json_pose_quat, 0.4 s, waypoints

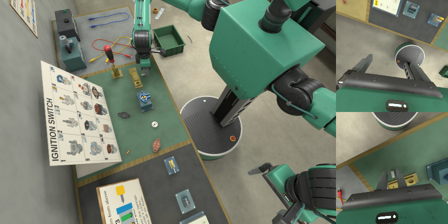R 421 -295 39, 0 0 -100, 36 93 0, 25. L 372 422 255, 0 0 -100, 0 -100 0, 110. Base. Camera 631 279 765, -24 -37 -90, -87 49 3
{"right": {"position": [0.421, -0.295, 0.039], "rotation": [0.002, 0.184, 0.983, 0.001], "gripper": 0.025}, "left": {"position": [0.372, 0.422, 0.255], "rotation": [0.001, 1.000, 0.000, -0.001], "gripper": 0.110}, "base": [0.000, 0.000, 0.000]}

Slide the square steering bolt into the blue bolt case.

{"right": {"position": [0.421, -0.296, 0.015], "rotation": [0.001, 0.186, 0.983, 0.001], "gripper": 0.024}, "left": {"rotation": [0.000, 1.000, 0.000, -0.001]}}
